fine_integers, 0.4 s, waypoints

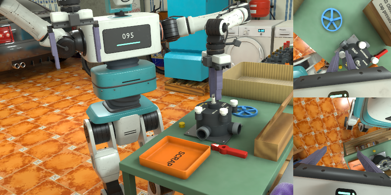R 290 -234 308, 0 0 -100, 0 100 0, 128. L 393 247 116, 0 0 -100, 100 -7 0, 25. Camera 1325 -416 528, -87 35 -34, 40 91 -7
28973,-23421,30817,13,31406,13,12800,39283,24728,11585,22965,21405,36,2524

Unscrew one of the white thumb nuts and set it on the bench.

28977,-23457,30793,41,31410,19,12800,39346,24611,11588,11829,29098,48,40
